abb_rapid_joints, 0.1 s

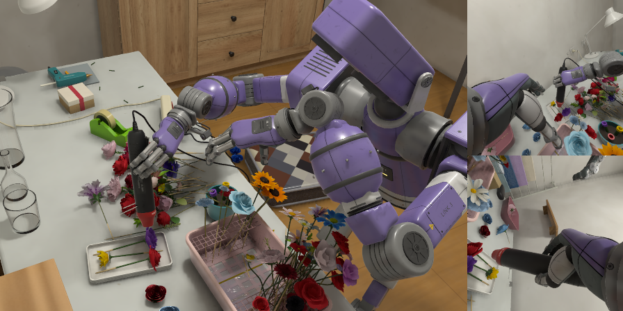R joints 12 58 33 126 64 -35 -40, 520 -375 928, 76 -24 -61, 56 71 42, 40, tips 15 19 124, 20 74 126, 4 73 125, -12 70 121. L joints 117 7 -54 114 61 -88 56, 425 -161 1051, 0 -30 -95, -73 66 -20, 96, tips 15 12 123, 21 -106 124, 4 -106 125, -13 -107 122. Torso joints 302. Base. Camera 1058 392 1737, -58 -52 -63, -70 71 6
T_ROB_R: MoveAbsJ [11.7,57.6,32.6,126.2,64.5,-35.1,-39.9], vmax, fine, tool0;
T_ROB_R: g_MoveTo 40.3;
T_ROB_R: Set_thumb [14.7,18.6,124.3];
T_ROB_R: Set_index [20.2,74.2,125.6];
T_ROB_R: Set_middle [3.9,73.5,124.9];
T_ROB_R: Set_ring [-12.3,69.5,121.1];
T_ROB_L: MoveAbsJ [116.7,7.2,-54.0,113.9,60.9,-88.4,56.3], vmax, fine, tool0;
T_ROB_L: g_MoveTo 96.0;
T_ROB_L: Set_thumb [15.0,12.0,123.1];
T_ROB_L: Set_index [21.1,-105.7,124.2];
T_ROB_L: Set_middle [4.0,-106.2,125.3];
T_ROB_L: Set_ring [-12.5,-106.9,121.5];
Set_torso [302.4];
Set_base [0.0,0.0,0.0];

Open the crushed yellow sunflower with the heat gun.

T_ROB_R: MoveAbsJ [12.3,57.3,32.2,125.6,63.4,-35.0,-39.0], vmax, fine, tool0;
T_ROB_R: g_MoveTo 25.6;
T_ROB_R: Set_thumb [15.3,51.6,114.3];
T_ROB_R: Set_index [20.2,55.2,120.6];
T_ROB_R: Set_middle [4.5,66.1,123.5];
T_ROB_R: Set_ring [-11.9,66.0,120.1];
Set_base [-0.1,0.0,0.0];
